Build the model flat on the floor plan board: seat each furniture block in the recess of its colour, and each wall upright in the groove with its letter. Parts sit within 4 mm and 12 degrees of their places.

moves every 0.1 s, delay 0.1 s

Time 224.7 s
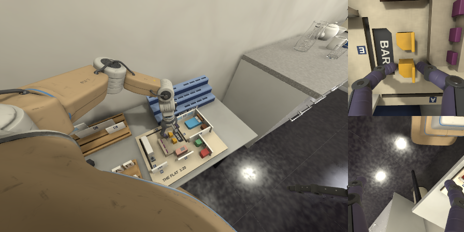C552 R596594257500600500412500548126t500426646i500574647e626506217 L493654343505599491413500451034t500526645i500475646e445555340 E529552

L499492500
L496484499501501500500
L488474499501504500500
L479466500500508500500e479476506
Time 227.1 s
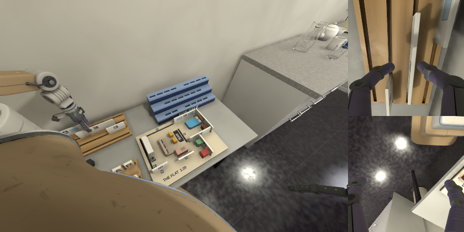C551 R596594258500600500412500548126t500426646i500574647e627507217 L377639347500600500444500583037t500527646i500473646e373538303 E529552

L493498499
hold
hold
hold
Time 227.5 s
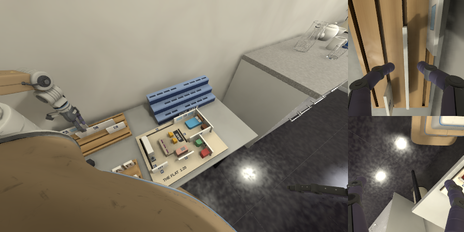C551 R596594258500600500412500548126t500426646i500574647e627507217 L372639347500600500449500586037t500527646i500473646e372538303 E529552

hold
hold
L502499499
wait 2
L500498498
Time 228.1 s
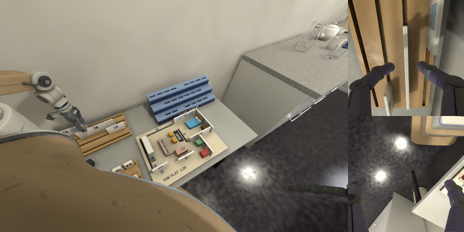C551 R596594258500600500412500548126t500426646i500574647e627507217 L372639347500600500449500586037t500527646i500473646e372538303 E529552

hold
L501498499t500495500i500505500
L507500502501501500500
L513503506t500495500
L516507508t500495500i500505500
L517510509t500495500i500504500
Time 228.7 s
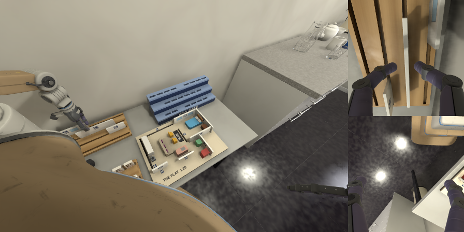C551 R596594258500600500412500548126t500426646i500574647e627507217 L376641349500600500450500587027t500522646i500478646e373539304 E529552

L514512507t500495500i500504500
L510512504t500495500i500504500
L505509501t500495500i500504500
L502504500t500495500i500504500
